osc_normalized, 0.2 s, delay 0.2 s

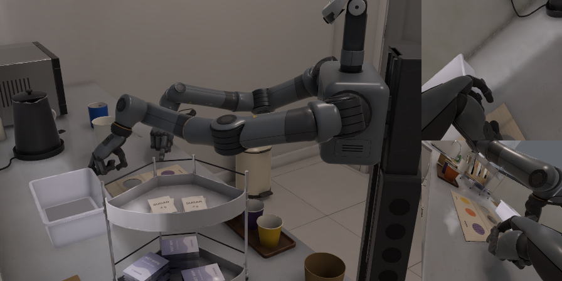R 644 -40 23, 2 35 -94, 6 94 35, 0, tips 35 77 95, 29 107 123, 6 40 64, -13 38 59. L 762 145 44, -11 -8 -99, -78 -62 13, 21, tips 17 -21 107, 26 -72 109, 6 -44 75, -13 -40 67. Base. Camera 239 1341 688, 16 -91 -39, -99 -16 -2

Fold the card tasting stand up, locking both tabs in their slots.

[0.003, -0.006, -0.098, 0.000, 0.000, 0.007, 1.00, 0.000, 0.000, 0.000, 0.000, 0.000, 0.000, 0.000, 0.000, 0.000, 0.000, 0.000, 0.000, 0.007, 0.010, -0.093, 0.000, 0.000, 0.000, 0.57, 0.000, 0.000, 0.000, 0.000, 0.000, 0.000, 0.000, 0.000, 0.000, 0.000, 0.000, 0.000, 0.000, 0.000, 0.000]
